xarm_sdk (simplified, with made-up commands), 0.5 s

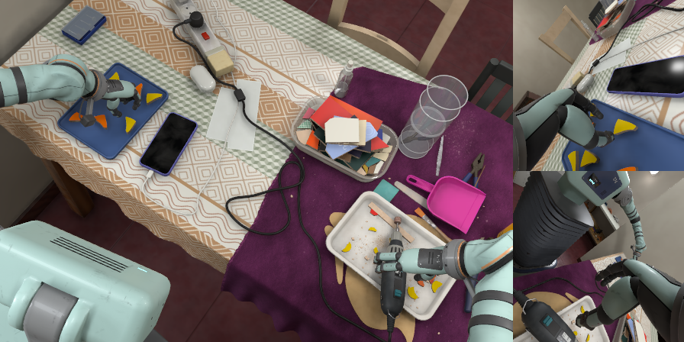R 550 -275 171, 1 12 -99, -45 89 11, 61, tips 12 3 105, 18 76 105, 3 76 105. L 518 401 46, 0 0 -100, -95 33 0, 15, tips 12 -20 104, 13 -58 106, 6 -36 62. Base. Camera 126 -202 1155, 38 23 -90, 63 -77 7
right.set_servo_cartesian([549.6, -274.9, 171.2, 173.8, 3.7, -153.4])
right.set_gripper_position(641)
right.move_thumb(12.3, 2.5, 104.8)
right.move_index(18.1, 76.0, 105.3)
right.move_middle(3.5, 75.9, 105.4)
left.set_servo_cartesian([517.6, 400.7, 46.3, -179.8, 0.1, -109.0])
left.set_gripper_position(155)
left.move_thumb(12.3, -20.0, 104.4)
left.move_index(12.9, -58.3, 105.7)
left.move_middle(5.5, -36.3, 62.2)
base.move(0.0, 0.0, 0.0)

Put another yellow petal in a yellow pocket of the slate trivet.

right.set_servo_cartesian([549.8, -274.9, 171.2, 173.8, 3.7, -153.4])
right.set_gripper_position(648)
right.move_thumb(12.3, 2.3, 104.7)
right.move_index(17.5, 76.9, 105.1)
right.move_middle(3.5, 76.1, 105.4)
left.set_servo_cartesian([516.7, 388.0, 45.1, -179.8, 0.1, -118.7])
left.set_gripper_position(157)
left.move_thumb(12.5, -19.6, 104.4)
left.move_index(12.1, -58.3, 105.7)
left.move_middle(5.5, -36.3, 62.3)
base.move(0.0, -0.1, 0.0)
